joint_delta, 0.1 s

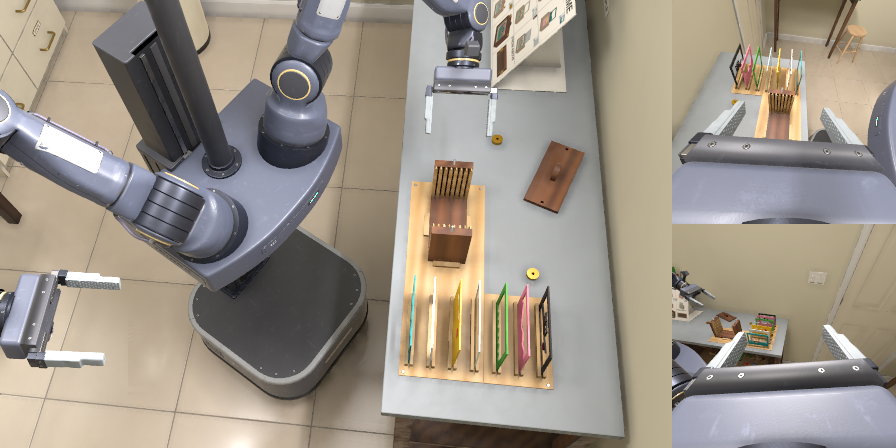R joints -7 -37 -57 98 35 88 78, 229 -432 1313, 78 59 -21, 62 -77 16, 110. L joints 22 11 -22 115 50 68 47, 390 287 1082, 43 -73 -53, -86 -51 1, 110. Torso joints 580. Base. Camera 731 -474 2169, -33 36 -87, 80 60 -6

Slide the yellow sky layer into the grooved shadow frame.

L527537484491486491449500 B500500500
